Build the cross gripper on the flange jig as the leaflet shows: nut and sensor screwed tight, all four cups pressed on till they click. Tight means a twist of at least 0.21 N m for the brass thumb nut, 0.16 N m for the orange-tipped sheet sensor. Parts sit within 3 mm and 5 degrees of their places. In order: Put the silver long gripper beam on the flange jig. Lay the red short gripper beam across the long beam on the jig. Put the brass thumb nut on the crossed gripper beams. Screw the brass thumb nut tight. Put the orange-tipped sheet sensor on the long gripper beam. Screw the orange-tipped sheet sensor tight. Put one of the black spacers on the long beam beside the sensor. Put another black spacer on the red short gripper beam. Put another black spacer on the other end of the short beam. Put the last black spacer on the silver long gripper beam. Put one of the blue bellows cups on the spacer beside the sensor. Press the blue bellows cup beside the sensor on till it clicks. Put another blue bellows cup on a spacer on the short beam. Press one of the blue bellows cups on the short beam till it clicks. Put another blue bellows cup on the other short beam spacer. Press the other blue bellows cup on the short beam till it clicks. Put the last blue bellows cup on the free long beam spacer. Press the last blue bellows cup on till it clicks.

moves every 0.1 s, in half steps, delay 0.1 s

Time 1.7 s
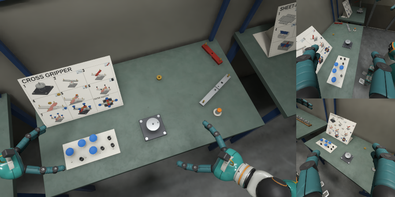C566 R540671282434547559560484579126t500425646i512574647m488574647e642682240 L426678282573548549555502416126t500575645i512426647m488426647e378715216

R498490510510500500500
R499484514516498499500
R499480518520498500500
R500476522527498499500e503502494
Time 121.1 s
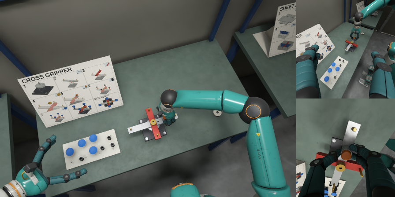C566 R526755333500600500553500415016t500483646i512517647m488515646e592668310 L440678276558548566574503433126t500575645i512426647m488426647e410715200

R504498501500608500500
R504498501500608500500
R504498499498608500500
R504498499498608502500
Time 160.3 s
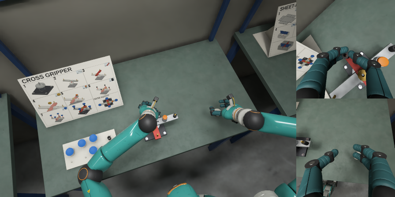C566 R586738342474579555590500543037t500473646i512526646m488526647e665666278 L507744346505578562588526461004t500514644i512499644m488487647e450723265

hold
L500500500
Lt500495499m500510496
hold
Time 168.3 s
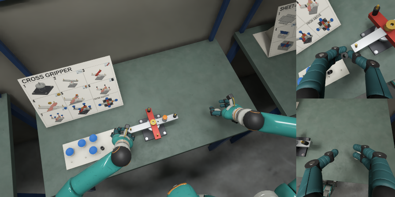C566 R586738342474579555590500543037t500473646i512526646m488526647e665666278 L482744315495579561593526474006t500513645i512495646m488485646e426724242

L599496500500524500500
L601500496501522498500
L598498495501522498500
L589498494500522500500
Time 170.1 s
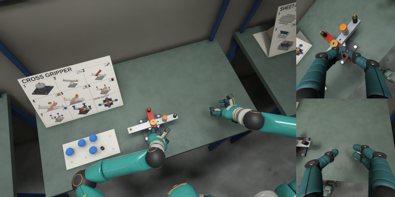C566 R586738342474579555590500543037t500473646i512526646m488526647e665666278 L518746313511578561580529448005t500513645i512495646m488485646e444726259

L500512500
L500510500t500497499i500502500m500504499
Lt500496499i500503499m500505499
Lt500497499i500502499m500504499
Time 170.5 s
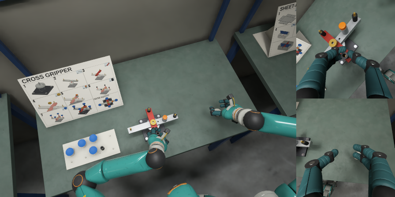C566 R586738341474579555590500543037t500473646i512526646m488526647e665666278 L518748314510578562580530449006t500513645i512494646m488485647e443727258

Lt500496499m500505499
L500502500t500494498i500502499m500506498
L500512500
L499522502
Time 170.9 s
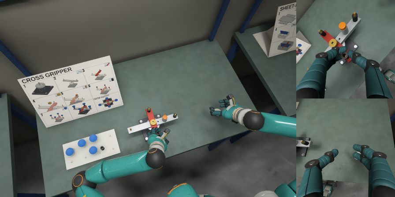C566 R586738341474579555590500543037t500473646i512526646m488526647e665666278 L518748314510578562580530449006t500513645i512495646m488486647e443727258

L499526502e502520492
L499524502
L499516502t500493498i500503499m500506498
Lt500494498i500502499
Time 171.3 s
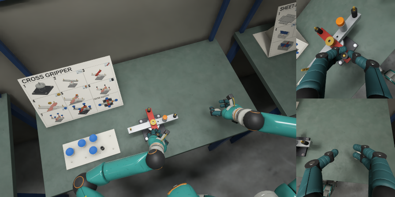C566 R586738341474579555590500543037t500473646i512526646m488526647e665666278 L518753314511578562580530449005t500513645i512495646m488486647e443731257

Li500502499
Lt500493497i500502499m500507497
Lt500494498m500506498
Lt500498500i500501500m500502500
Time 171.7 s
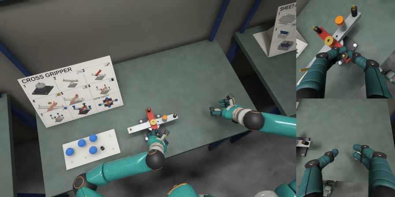C566 R586738341474579556590500543037t500473646i512526646m488526647e665666278 L518754314511578562580530449004t500513646i512496645m488486646e443731257

L499502502t500501500i500499500m500499500
Lt500502500i500497500m500498500
Lt500504500i500496500m500496500
Lt500505500i500495500m500495500
Lt500509500i500487501m500492500
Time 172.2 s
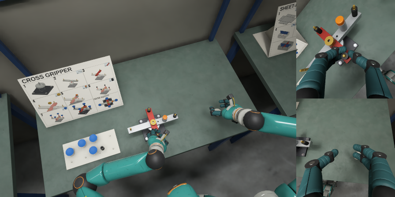C566 R586738341474579555590500543037t500473646i512526646m488526647e665666278 L518754314511578562580530449008t500514646i512494645m488484647e443731256

Lt500510500i500488501m500496500
Lt500506500i500490501m500499500
Lt500501500
Lt500498500
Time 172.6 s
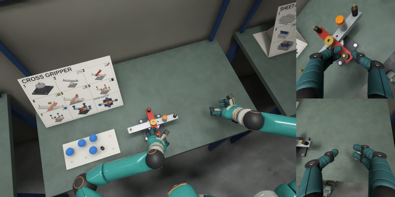C566 R586738342474579555590500543037t500473646i512526646m488526647e665666278 L518754314510578562580530449026t500523645i512482646m488478647e443731256

hold
Li500499500
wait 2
L500476500t500503500i500497500m500497500
L494452499i500497500
L468452501498502499500
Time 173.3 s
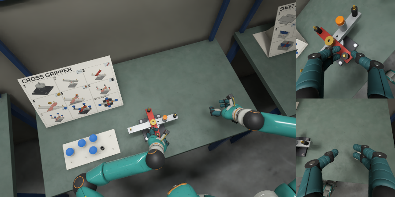C566 R586738342474579555590500543037t500473646i512526646m488526647e665666278 L518750314511578562580530449027t500523645i512479647m488478647e443728258

L437468503498506499500m500499500
L410492503498508499500
L398514501498508499500e424498413
L391524493498510499500e427500399
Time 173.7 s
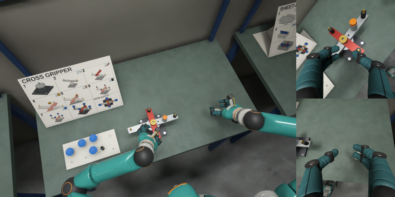C566 R586738342474579555590500543037t500473646i512526646m488526647e665666278 L506745314513578561579529445031t500524645i512477647m488476647e433724250

L391526484499510497500
L393532471499508497500
L397534464500508500500
L400536463498510499500
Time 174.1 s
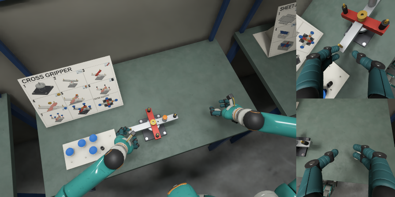C566 R586738342474579555590500543037t500473646i512526646m488526647e665666278 L479752310519579559574527439031t500524645i512477647m488476647e415721220

L402534467498510499500
L405532475498508499500
L410528482498508499500
L428522487500506500500
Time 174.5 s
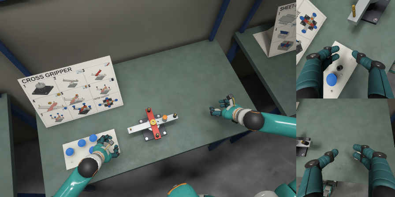C566 R586738341474579555590500543037t500473646i512526646m488526647e665666278 L458759303524580556570526434031t500524645i512477647m488476647e410714202

L450516492500504500500
L475510496
L492502498
L498500499
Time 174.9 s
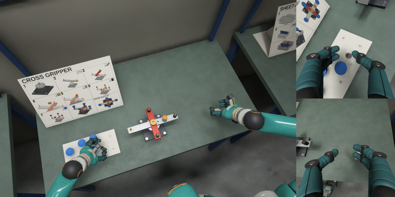C566 R586738341474579555590500543037t500473646i512526646m488526647e665666278 L449762302525579555568526432031t500524645i512477647m488476647e410712198

hold
hold
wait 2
L503514499500510500500t500495500i500505500m500505500
L504528500500518500500
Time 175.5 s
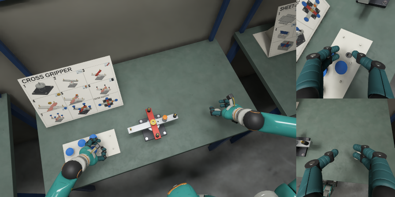C566 R586738342474579555590500543037t500473646i512526646m488526647e665666278 L449762302526580555568526431031t500524645i512477647m488477647e410712199

L503534499500514500500t500495500i500505500m500505500
L501530498t500495500i500505500m500505500
L500520500t500495500i500505500m500505500
L500510500t500495500i500505500m500505500
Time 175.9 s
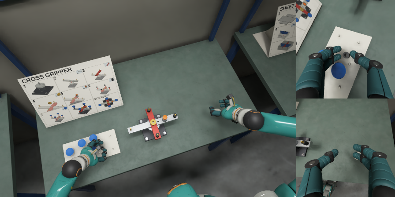C566 R586738342474579555590500543037t500473646i512526646m488526647e665666278 L449769301530580552562526426018t500518645i512483647m488482647e411716199

L500506500t500495500i500505500m500505500
Lt500501500i500505500m500501500
Lt500501500i500505500
Li500505500
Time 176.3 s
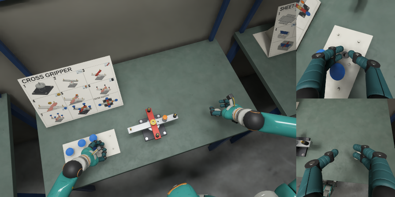C566 R586738341474579556590500543037t500473646i512526646m488526647e665666278 L449770301530579553562526426012t500515646i512488647m488485647e411716199

Li500505500
Li500505500
L500496500t500497499i500501499m500503499
L500478500t500494498i500502498m500506498
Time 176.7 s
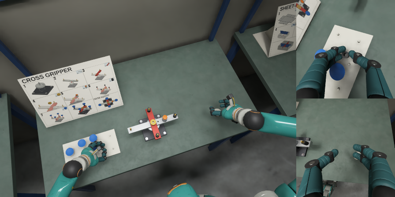C566 R586738342474579555590500543037t500473646i512526646m488526647e665666278 L449770301530580553562526426010t500516646i512493647m488485647e411716199

L503456504500498500500t500493498i500502498
L517442511500492500500t500494498m500507498
L537440519500484500500
L560446531500474500500m500508497
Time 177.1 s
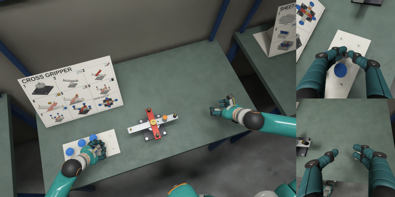C566 R586738341474579556590500543037t500473646i512526646m488526647e665666278 L452760303528580554565526428006t500513645i512496645m488485647e410712202

L578450541498464499500i500501500
L582452545500460500500t500495498
L584452546500460500500i500501500
L584458546500462500500
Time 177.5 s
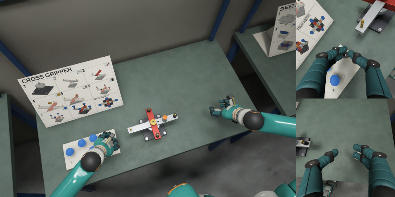C566 R586738342474579555590499543037t500473646i512526646m488526647e665666278 L468749312513580559581526448005t500513645i512496645m488485647e415718224

L580468542500464500500t500494498i500501499m500508497
L564484533500470500500
L544494523500480500500m500509497
L523500512500490500500i500501500
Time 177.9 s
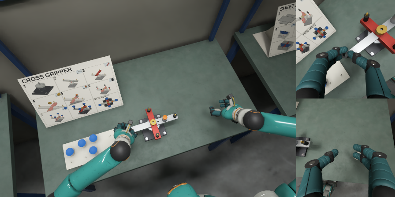C566 R586738342474579555590500543037t500473646i512526646m488526647e665666278 L483744320498580561592526469004t500513645i512497644m488485647e427720244

L507504504
hold
Lt500494498m500510497
hold
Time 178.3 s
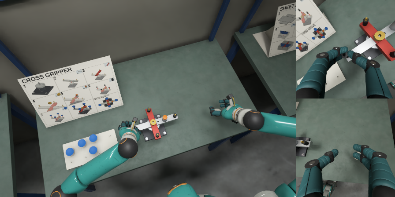C566 R586738341474579555590500543037t500473646i512526646m488526647e665666278 L485744321496580561592526472004t500513645i512498644m488485647e428720246

Li500501500
hold
hold
L506504497502500510500
L510506494502500517500
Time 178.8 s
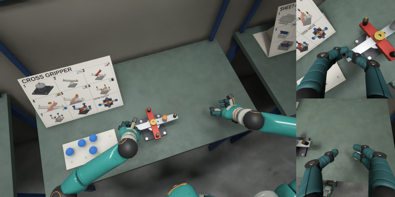C566 R586738342474579555590500543037t500473646i512526646m488526647e665666278 L485744321496580561592526472004t500513645i512499644m488485647e428720246

L509506496502500513500
L503506499t500493498m500511496
L500510500
L499514502
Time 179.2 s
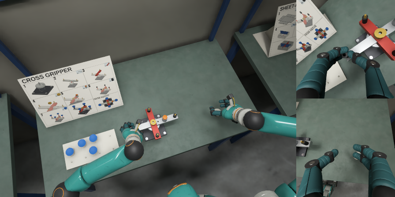C566 R586738342474579555590500543037t500473646i512526646m488526647e665666278 L486745320490578562590534472003t500513645i512499644m488485647e430720248

hold
hold
L501500498
hold
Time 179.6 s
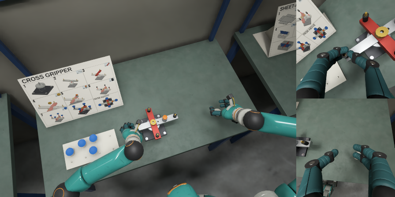C566 R586738342474579555590500543037t500473646i512526646m488526647e665666278 L486747320490578562590534472003t500513645i512499644m488485647e430721248

L500502500
L500512500
L500524500
L502526501
